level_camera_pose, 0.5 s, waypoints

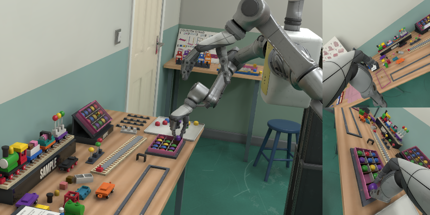R 145 757 2116, 0 100 0, -85 0 -52, 9, tips 16 32 134, 17 67 135, 7 48 70, -11 45 62. L 159 296 1354, 0 100 0, 99 0 -14, 104, tips 9 10 133, 25 -112 135, 6 -113 135, -11 -113 131. Base. Camera 802, 2 28 96, 100 -8 0
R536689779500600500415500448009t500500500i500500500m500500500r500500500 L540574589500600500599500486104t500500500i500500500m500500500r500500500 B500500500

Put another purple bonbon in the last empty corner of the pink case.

R536690779500600500415500448010t500499500i500501500r500499501
